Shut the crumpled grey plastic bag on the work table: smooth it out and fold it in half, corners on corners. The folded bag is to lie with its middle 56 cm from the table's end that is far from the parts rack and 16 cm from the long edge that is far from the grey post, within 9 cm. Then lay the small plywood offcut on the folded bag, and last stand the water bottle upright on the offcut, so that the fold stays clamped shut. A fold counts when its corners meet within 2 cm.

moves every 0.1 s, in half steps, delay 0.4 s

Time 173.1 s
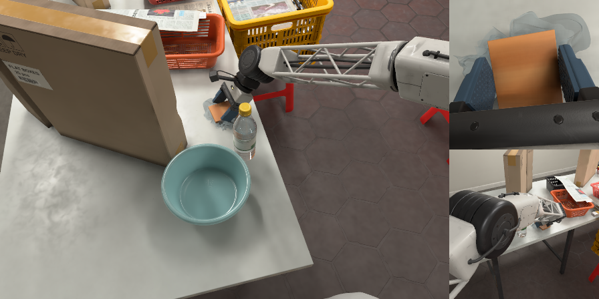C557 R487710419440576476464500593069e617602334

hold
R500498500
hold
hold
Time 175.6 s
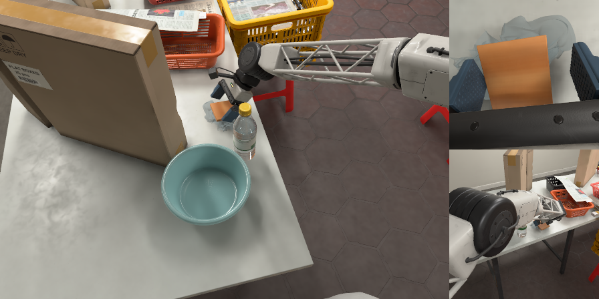C557 R487707419440577477464500593094e618600333

R500466500
R498436499
R492414498501504496500
R489408496503510490500
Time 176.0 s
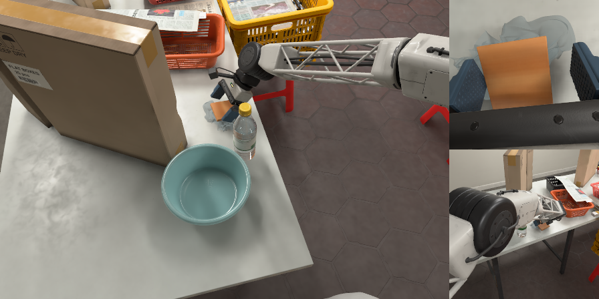C557 R487707419440577477464500593094e618600333

R485404495504512489500
R485412495504512489500
R490446497
hold
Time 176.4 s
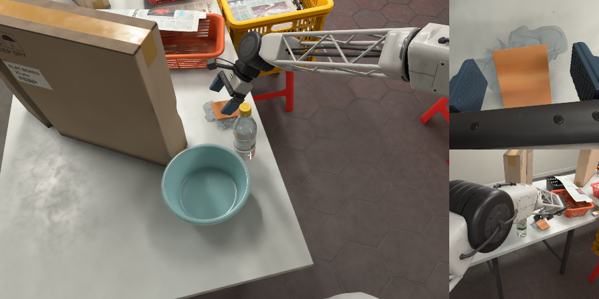C557 R486693419441578478466500594094e619591330

hold
R500500500
hold
hold
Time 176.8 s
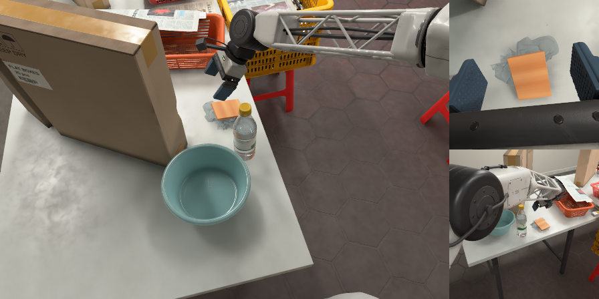C557 R483678418445582484472500596094e619585327

hold
hold
hold
hold
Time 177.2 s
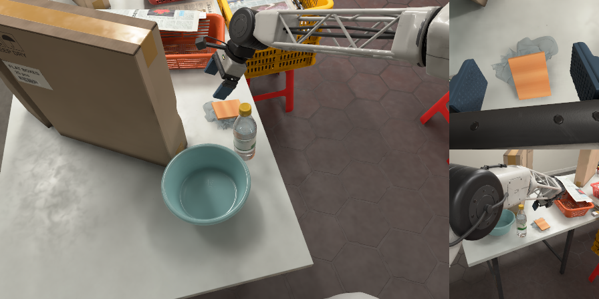C557 R483679418445582484472500596094e619585327

hold
hold
R514522502498498508494
R528546504495494517500
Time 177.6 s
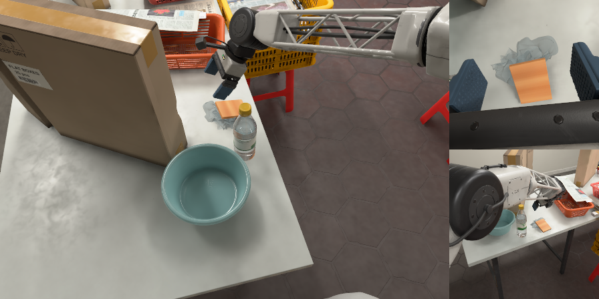C557 R483679418445582484472500596094e619585327

R536560507491494522500
R534556504491494522500
R532556506492494520500
R530556505492494520500
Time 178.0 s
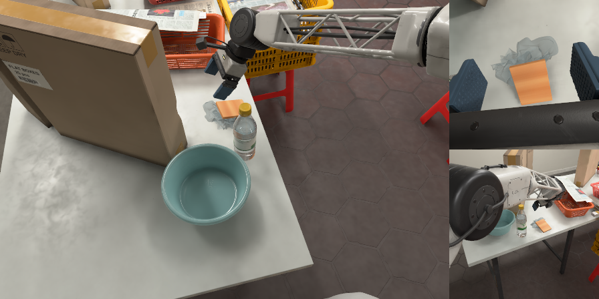C557 R485682419442579482471500596094e621586328

R518548501496496513500
R510540501498498506500
R504534501
R502536501
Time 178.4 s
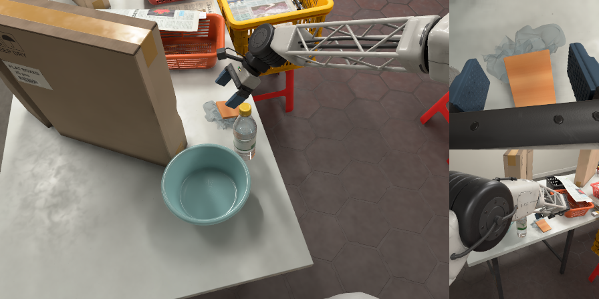C557 R492693420431568475466501594088e625591332

R500534500
R500534500
R499522502
hold
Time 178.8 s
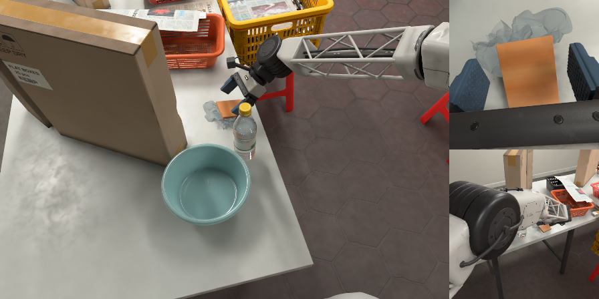C557 R494702420429565473465501594088e624595334

R500498500
hold
hold
hold
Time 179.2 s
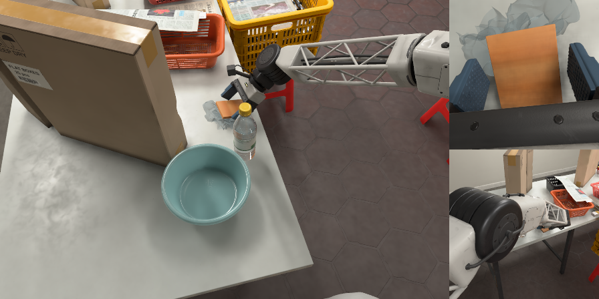C557 R494708420429565473465501594088e624598335

hold
R500500500500500500460
R500500500500500500460
R500500500500500500460
R500500500500500500460
R500500500500500500490
